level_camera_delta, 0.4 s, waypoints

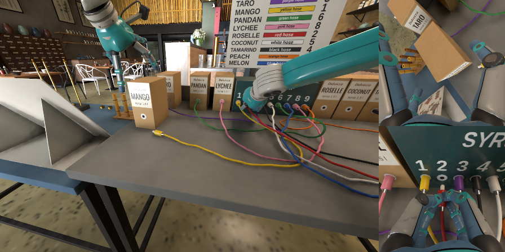R 252 183 556, 15 56 81, 62 59 -52, 6, tips 0 -2 120, 6 0 121, 0 17 122, -16 0 121. L -161 30 449, 17 76 62, 97 0 -26, 112, tips 0 63 123, 96 0 109, 0 -63 123, -96 0 109. Base. Head -9 28. Camera 247, 0 46 89, 100 0 0

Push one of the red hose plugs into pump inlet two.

R501498514495501501494t500518487i473500478m500471480r527500481 L500500500500500500501t500500500i499500500m500499500r500500500 B500500500 E501500
